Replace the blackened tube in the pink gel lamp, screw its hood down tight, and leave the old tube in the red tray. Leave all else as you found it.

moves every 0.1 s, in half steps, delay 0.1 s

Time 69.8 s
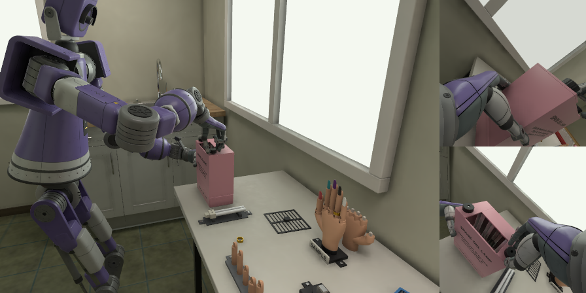C520 R497595505500600500581500559026t515527625i523568625m506567625r490540566e454551418 L492626545532508406405501468096t514514622i521394624m504401626r487400622e387600561

R500500500500494500500t500500499i500495500m500495500
R500500500500492500500i500495500m500497500
R500500500500486500500t501506499i500499500m500498499
R500500500500456500500t501513497i500498499m500497498r500500498
R500500500500422500500t501518496i499496498m500495497r500500497
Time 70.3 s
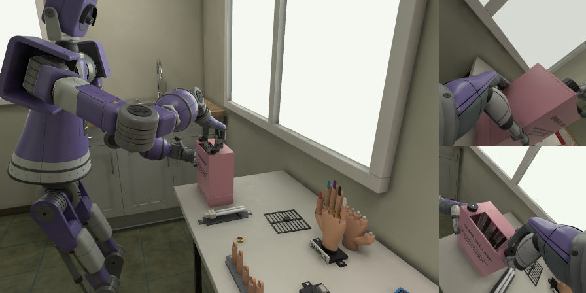C520 R497595505500600500575500566021t515528624i524564626m506563625r490540566e454550417 L492626545532508406405501468096t514514622i521394624m504401626r487400622e387600561

R500500500500404500500i499494498m500494498r500500497e508472499 Lt500474505
R502500501500404500500r500500497
R502500501500400500500t500514496m499493497r500500497
R502500501502398501500r500500497
R499500502502396501500i499493498r500500497
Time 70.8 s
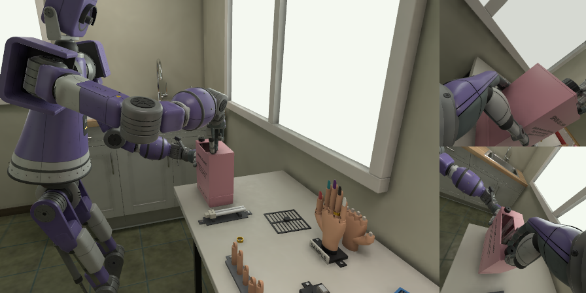C520 R497595504500600499501501600018t516531624i524564625m506563625r490540561e456546420 L492626545532508406405500468096t514514622i520394624m504401626r487400622e387600561

R499500502500394500500
R499498502500424500500r500501497
R499496502500462500500
R497494500
R497494500t499514496r500501499
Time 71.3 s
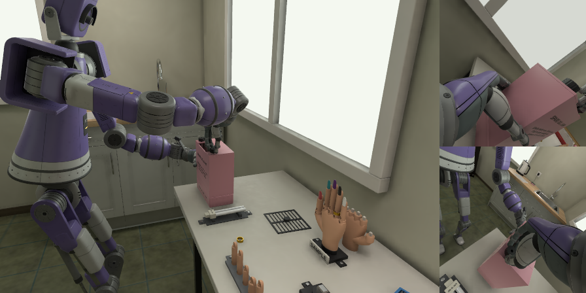C520 R498594505500600501442499581018t516531624i524564625m506563625r490541557e462546437 L492626545532508406405500468096t514514622i521394624m504401626r487400622e387600561

hold
hold
Rr500501499
hold
hold
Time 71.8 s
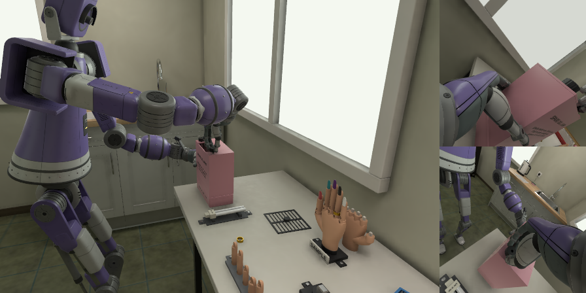C520 R497594505500600500442500581018t515531624i524564625m506564625r490543556e462545437 L492626545532508406405500468096t514514622i521394624m504401626r487400622e387600561

R500504500500502500500t500509498i499496499m500496499
R500506500500504500500t500502500i500499500m500499500
R500506500500506500500t500499500i500501500m500501500
R500502500500516500500t500499500i500502500m500501500
R500500500500552500500t500499500i500502500m500502500e488502448
R500500500500588500500t500498500i500503500m500503500
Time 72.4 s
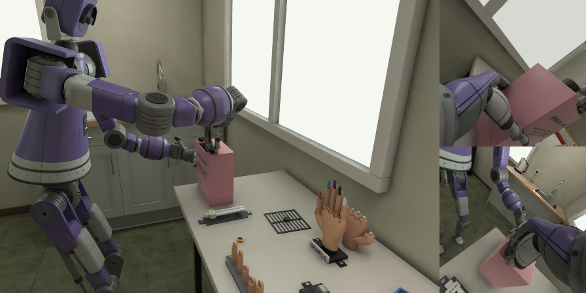C520 R497595505500600500447500585022t515529625i524565625m506565625r490543556e461546435 L492626545532508406405500468096t514514622i521394624m504401626r487400622e388600561

R500500497500602500500t500496500i500504500m500504500
R498500499502600501500i500503500m500502500r500499501
R499500502503596500500i500501500m500501500r500499505
R499500502503596500500r500499505e478526472
R499500502500598500500m501501500r500499505e477560498
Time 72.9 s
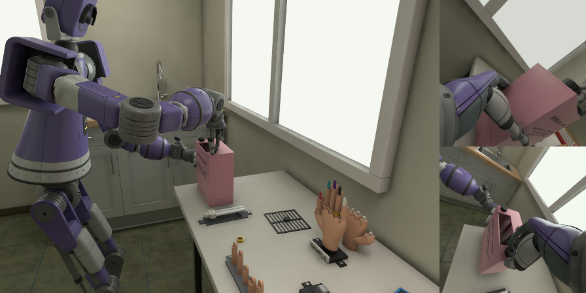C520 R497595505500600499527501596030t514524625i524569625m506568625r490542557e455546418 L492626545532508406405500468096t514514622i521394624m504401626r487400622e388600561

R500502500500606500500r500499505
R503498500501596498500r500499505
R503498500501558498500
hold
hold
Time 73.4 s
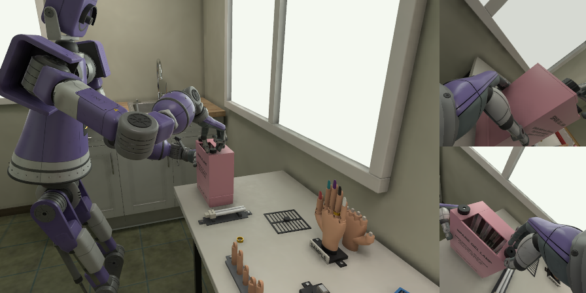C520 R497594505500600501586499550030t515524625i524569625m507569625r490540565e453556420 L492626545532508406405500468096t514514622i520394624m504401626r487400622e388600561

hold
R500500500500498500500t500507499i500496500m500495500
R500500500500496500500i500495500
R500500500499496502500t500507500i500495500m500495500 Lt502474505
R500500500499494502500t501500500i500495500m500495500
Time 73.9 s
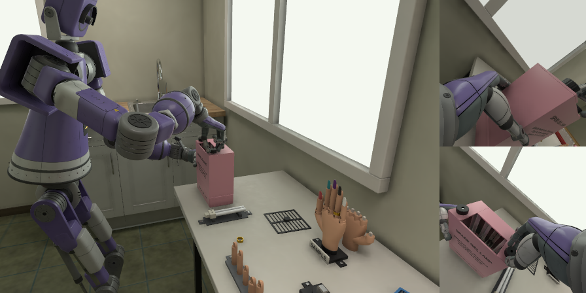C520 R497595505500600500586500551022t514529624i524565625m507565625r490540566e453556420 L492626545532508406405500468096t514514622i520394624m504401626r487400622e388600561

R500500500500492500500t501502499i500499499m500499499
R500500500500484500500t501508498i499497499m500497499r500500499
R500502500500452500500t501515496i499496499m499496498r500500497
R500500500500416500500t501515496i499494499m499494498
R501500498500400500500t502515496i499493498m500493497r500500497
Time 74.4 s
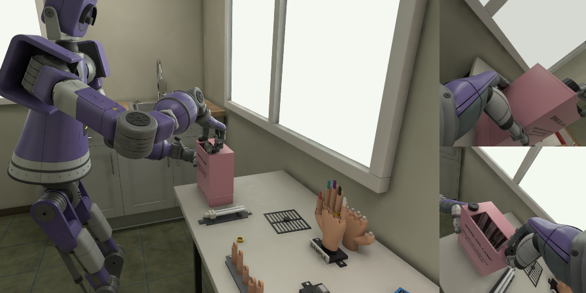C520 R497595505500600500571500570019t514530624i524564625m506564625r490540564e453555419 L492626545532508406405501468096t514514622i521394624m504401626r487400622e388600561

R501500498502394501500i499492498r500500497
R502500501502394501500t502513496
R502500501500394500500r500500497
R500500500500390500500
R499500502502394501500m499493498r500501497
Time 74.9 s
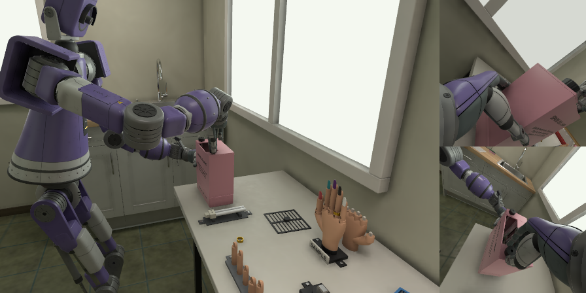C520 R498595505500600499485501599019t515531624i524564626m507564625r490540560e456551424 L492626545532508406405501468096t514514622i521394624m504401626r487401622e388600561

R499498502502430501500
R499496502501470498500
R498494499t501514496r500501498
R500494500498500499500
hold
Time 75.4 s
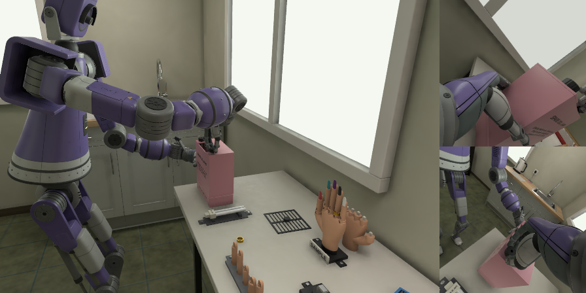C520 R497594505500600501446499584019t514530624i524563625m506563625r490542556e461549436 L492626545532508406405501468096t515514622i521394624m504401626r487401622e388600561

R500500500
hold
hold
hold
R500492500
R501482498500502500500 Lt500474505
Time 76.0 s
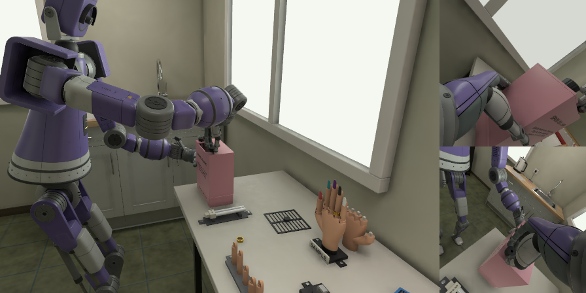C520 R497594505500600500446500584018t514530624i524563625m506563625r490542556e461548436 L492626545532508406405501468096t515514622i521394624m504401626r487401622e388600561

R504466483500510500500
R508456464500520500500
R514466434500536500500
R522486410500550500500
R524496397502558501500e459496395
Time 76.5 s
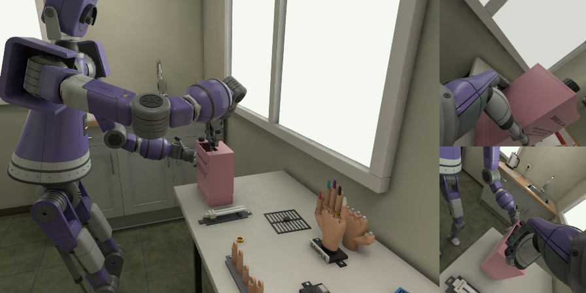C520 R499586498500600500459500591018t514530624i524563625m506563625r490542556e459546427 L492626545532508406405500468096t514514622i521394624m504401626r487401622e388600561

R525496395502560501500
R525498395500560500500
R524502397500560500500
R521524400500558500500
R521552407500552500500
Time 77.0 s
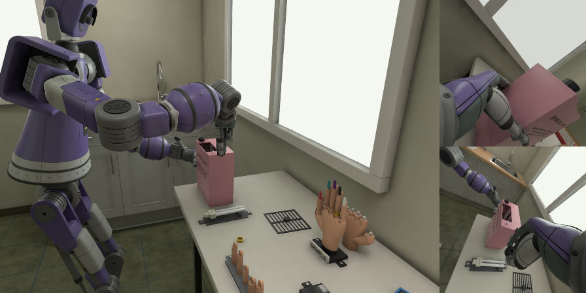C520 R505585471500600500511500599018t514530624i524563625m506563625r490542556e447545403 L492626545532508406405500468096t514514622i521394624m504401626r487400622e387600561

R515588433500538500500
R509614462500522500500e477528491
R504628488e491538509
R501630498498502499500
R497634500
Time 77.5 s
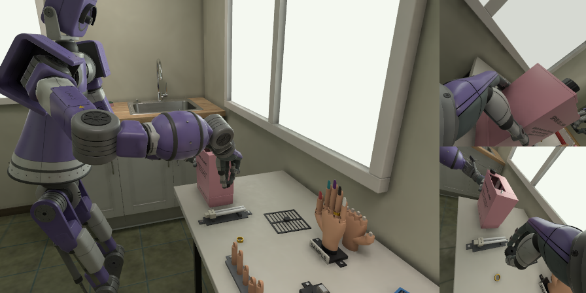C520 R509608456500600501540499592018t514530624i524563625m506563625r490542556e438550397 L492626545532508406405500468096t514514622i520394624m503401626r487401622e387600561

R500626500
R499622502
R499610502
R500582500
R500554500
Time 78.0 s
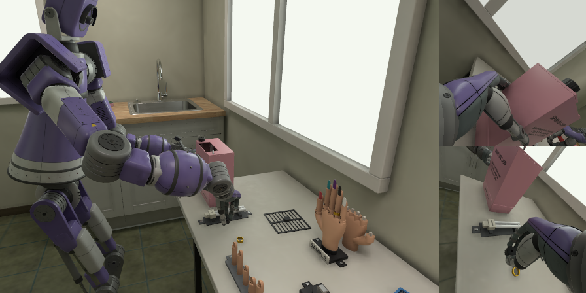C520 R508641456500600500540500592018t514530624i524563625m506563625r490542556e439565407 L492626545532508406405500468096t514514622i521394624m504401626r487400622e387600561

R502536501
R502530501
R500518500
hold
hold
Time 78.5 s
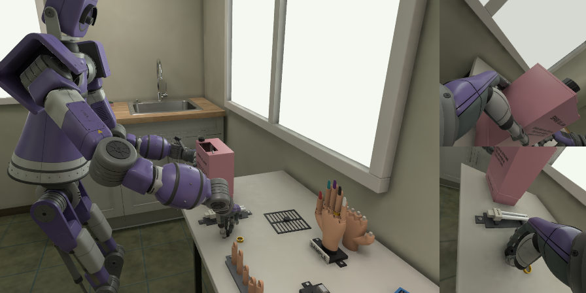C520 R509650456500600500540500592018t514530624i524563625m506563625r490542556e439570412 L492626545532508406405500468096t514514622i521394624m504401626r487400622e387600561

hold
Rt501507498i499496499m500497499
Rt500499500i500499500m500499500
Ri500501500m500501500
Rt500499500i500502500m500502500
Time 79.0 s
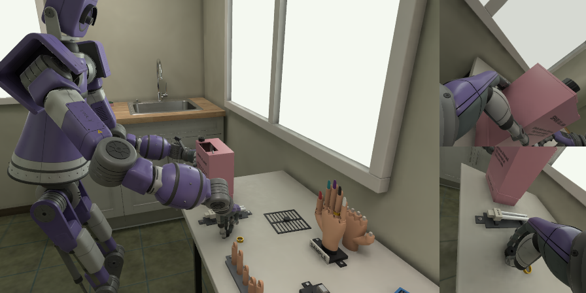C520 R508651456500600500540500592020t514529624i524563626m506563625r490542556e439570412 L492626545532508406405500468096t514514622i521394624m504401626r487400622e387600561

Rt500499500i500503500m500503500
Rt500498500i500503500m500503500
Rt501491500i500510500m500508500r500499504
Rt501490500i500511500r500498506
Rt501490500i499510500r500498506
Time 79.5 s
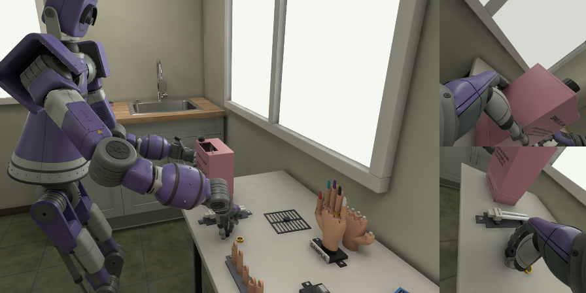C520 R508651456500600500540500592032t514524624i524570625m506570625r490541558e439570412 L492626545532508406405500468096t514514622i521394624m504401626r487400622e387600561

Rt500497500i499506500r500499506
Rt500501500
Rt500503500i500501500r500500503
R500488500i500499500
R500466500i500498500e502478480
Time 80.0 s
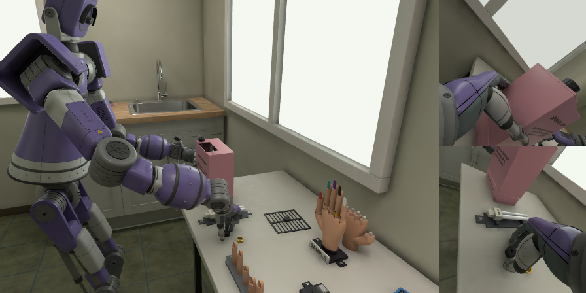C520 R508651456500600500540500592041t515520624i523578625m506573625r490540565e439570412 L492626545532508406405500468096t514514622i521394624m504401626r487400622e387600561

R501434498i500497500e501462464
R501408498i501497500e499452453
R500388500e498446450
R499376502
R502364501i500499500
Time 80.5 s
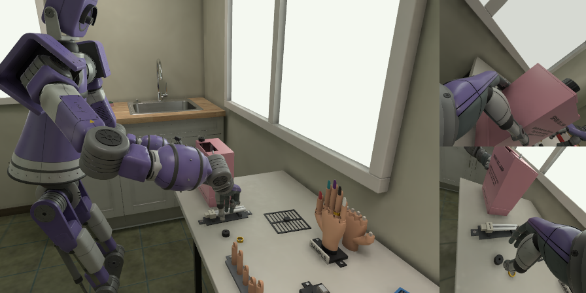C520 R508629456500600500540500592039t515520624i524574625m506573625r490540566e439561403 L492626545532508406405500468096t514514622i521394624m504401626r487400622e387600561

R500368500
R499370504
R496372512
R490384535502502501500e513456495
R482402571502506501500
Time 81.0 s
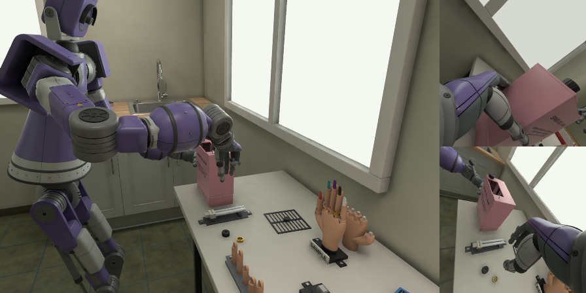C520 R508595458501600500540500592038t515520624i524573625m506573625r490540566e438548395 L492626545532508406405500468096t514514622i520394624m504401626r487400622e387600561

R473436601499508502500
R468472619499508502500
R466490628502510501500
R464496628502510501500 Lt502474505
R463498630500510500500
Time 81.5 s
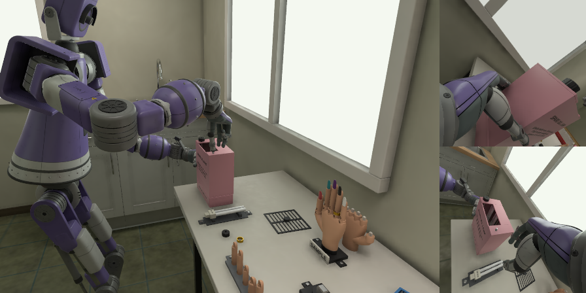C520 R501584485500600500547500588038t515520624i524573625m506573625r490540566e447544402 L492626545532508406405500468096t514514622i520394624m504401626r487400622e387600561

R464498631501510498500e546510581
R465498627501510498500e542506586
R465496627500510500500
R466496625500510500500
R465498630502510501500
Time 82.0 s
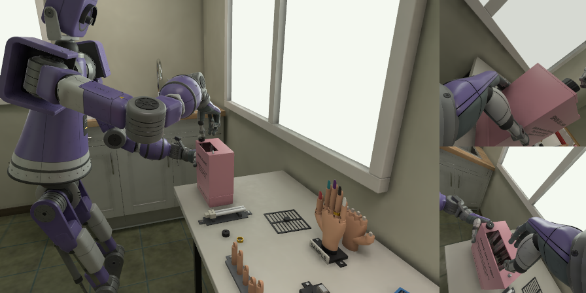C520 R491583519500600499554501584038t515520624i524573625m506573625r490540566e458547424 L492626545532508406405501468096t514514622i521394624m504401626r487401622e387600561

R468498612503508500500
R475498588501506498500
R484498555
R494500523500502500500
hold
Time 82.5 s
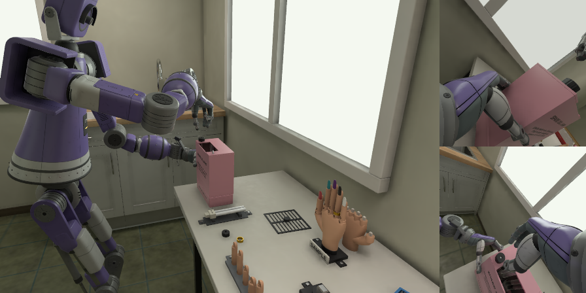C520 R485582542500600500559500581038t515520624i524573625m506573625r490540566e462549448 L492626545532508406405501468096t514514622i521394624m504401626r487401622e387600561

hold
hold
hold
R500504500500512500500
R500506500500528500500
R500512500500546500500e499504519
